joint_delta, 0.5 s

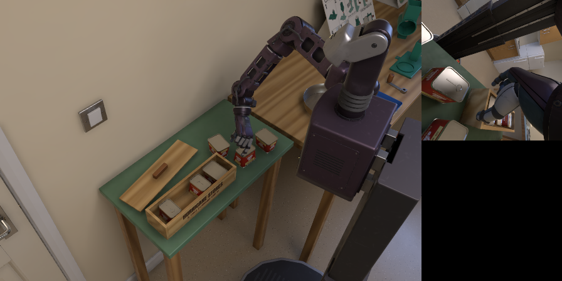R joints 94 39 -145 94 -18 43 14, 389 -127 993, 22 41 -89, -88 47 0, 43, tips 13 1 104, 12 77 105, 5 37 62, -8 34 56, -18 33 50. Torso joints 859. Base. Camera -37 709 2039, 37 -57 -74, -84 -55 0

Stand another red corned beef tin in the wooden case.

R353566689396262681515499t500500500i500500500m500500500r500500500l500500500 T501 B500500500
